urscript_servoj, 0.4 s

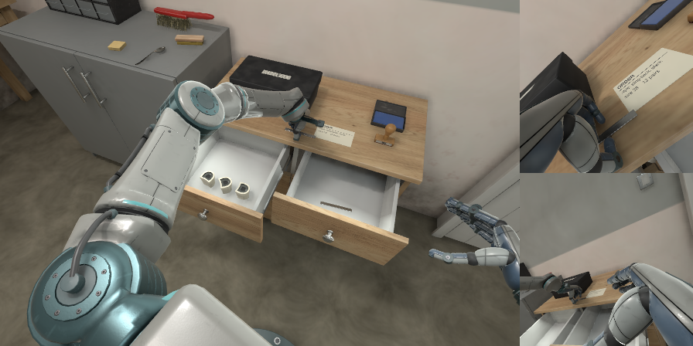R joints 132 69 20 120 68 -27 -86, 499 -114 350, 1 91 -40, 97 9 21, 93, tips 15 -10 122, 21 103 119, 4 105 123, -13 105 119, -28 101 98. L joints 93 32 47 52 82 34 -142, 730 320 167, -1 0 -100, -97 -23 1, 10, tips 17 -27 104, 17 -68 105, 6 -36 87, -8 -31 78, -19 -32 71. Torso joints 698. Camera 110 43 816, 49 35 -80, 59 -81 0
servoj([2.3042, 1.2118, 0.3441, 2.0947, 1.1874, -0.4727, -1.4977]) # right
rq_move(0) # right
set_thumb([0.015, -0.010, 0.122]) # right
set_index([0.021, 0.103, 0.119]) # right
set_middle([0.004, 0.105, 0.123]) # right
set_ring([-0.013, 0.105, 0.119]) # right
set_little([-0.028, 0.101, 0.098]) # right
servoj([1.6242, 0.5601, 0.8165, 0.9157, 1.4273, 0.5935, -2.4832]) # left
rq_move(227) # left
set_thumb([0.017, -0.027, 0.104]) # left
set_index([0.017, -0.068, 0.105]) # left
set_middle([0.006, -0.036, 0.087]) # left
set_ring([-0.008, -0.031, 0.078]) # left
set_little([-0.019, -0.032, 0.071]) # left
set_torso([0.698])

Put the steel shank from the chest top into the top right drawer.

servoj([2.3003, 1.2091, 0.3472, 2.0925, 1.1897, -0.4735, -1.4980]) # right
servoj([1.6086, 0.5533, 0.8216, 0.8981, 1.4346, 0.5877, -2.4901]) # left
rq_move(239) # left
set_thumb([0.017, -0.032, 0.104]) # left
set_index([0.018, -0.064, 0.105]) # left
set_ring([-0.009, -0.031, 0.078]) # left
set_little([-0.018, -0.033, 0.071]) # left
